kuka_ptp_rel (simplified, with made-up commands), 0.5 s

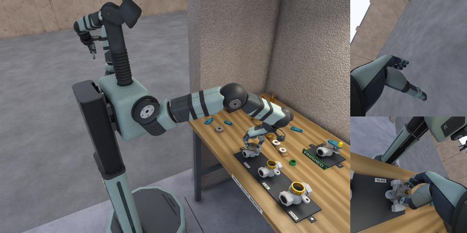R joints 118 32 -7 63 -44 -83 -117, 467 -367 78, 0 0 -100, -63 78 0, 30, tips 11 17 104, 20 60 105, 5 60 105, -8 34 50. L joints 167 10 -115 111 -43 -23 -7, 75 629 320, 0 3 -100, -31 -95 -3, 81, tips 13 10 103, 18 -89 104, 3 -89 105, -11 -90 102. Torso joints 718. Base. Camera -192 -861 810, 39 71 -58, 85 -52 -7

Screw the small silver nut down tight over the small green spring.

R: PTP_REL {A1 19.63, A2 6.53, A3 -9.84, A4 27.85, A5 15.16, A6 39.74, A7 25.94}
R: GRIP(14.8)
R: SET_thumb({thumb_x 1.1, thumb_y 0.4, thumb_z -0.7})
R: SET_ring({ring_x 0.0, ring_y 0.5, ring_z -1.3})
L: PTP_REL {A1 -0.09, A2 0.02, A3 0.09, A4 0.03, A5 0.03, A6 0.07, A7 0.05}
